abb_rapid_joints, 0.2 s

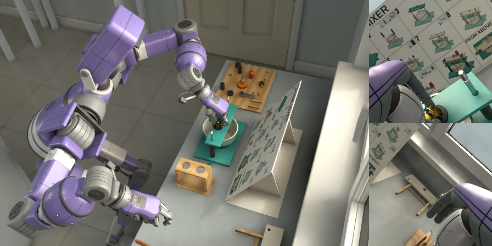R joints 151 99 -82 114 94 -87 11, 405 -433 253, 0 0 -100, 100 9 0, 69, tips 15 5 124, 24 89 126, 6 89 126, -10 40 66. L joints 126 39 -85 120 58 -83 71, 520 53 132, 1 2 -100, -98 19 -1, 8, tips 15 -31 124, 15 -64 125, 6 -45 63, -10 -43 56. Torso joints 306. Base. Camera 696 -943 1287, -20 63 -75, 98 20 -8
T_ROB_R: MoveAbsJ [151.2,98.9,-82.2,114.1,93.8,-86.7,11.0], vmax, fine, tool0;
T_ROB_R: g_MoveTo 69.1;
T_ROB_R: Set_thumb [15.0,4.5,124.4];
T_ROB_R: Set_index [23.8,88.7,125.8];
T_ROB_R: Set_middle [6.1,88.7,125.8];
T_ROB_R: Set_ring [-9.8,40.0,66.1];
T_ROB_L: MoveAbsJ [125.9,38.7,-85.3,120.2,58.2,-82.7,71.3], vmax, fine, tool0;
T_ROB_L: g_MoveTo 8.3;
T_ROB_L: Set_thumb [14.9,-31.1,124.0];
T_ROB_L: Set_index [15.5,-64.1,125.2];
T_ROB_L: Set_middle [6.3,-44.7,62.7];
T_ROB_L: Set_ring [-9.9,-43.1,55.5];
Set_torso [305.9];
Set_base [0.0,0.0,0.0];

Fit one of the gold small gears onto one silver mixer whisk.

T_ROB_R: Set_thumb [15.0,4.2,124.4];
T_ROB_R: Set_index [23.8,88.8,125.7];
T_ROB_R: Set_middle [6.1,88.9,125.8];
T_ROB_R: Set_ring [-9.8,40.0,66.2];
T_ROB_L: g_MoveTo 10.1;
T_ROB_L: Set_thumb [14.8,-29.8,124.0];
T_ROB_L: Set_index [15.8,-66.4,125.3];
T_ROB_L: Set_middle [6.3,-44.8,64.1];
T_ROB_L: Set_ring [-9.9,-41.8,56.3];
